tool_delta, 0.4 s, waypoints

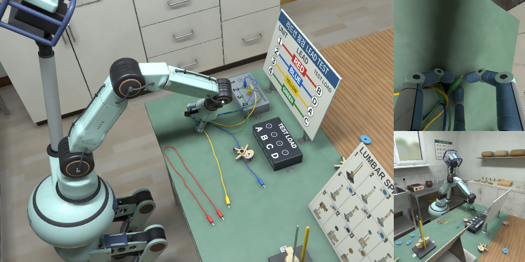R -131 1316 1226, -43 86 27, 10 -25 96, 24, tips 0 -19 132, 18 10 132, -17 10 132. Base. Camera 1322, -7 74 66, 100 10 0

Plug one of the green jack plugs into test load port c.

R497499504506504487488t500506500i494497500m506496500 B500500500
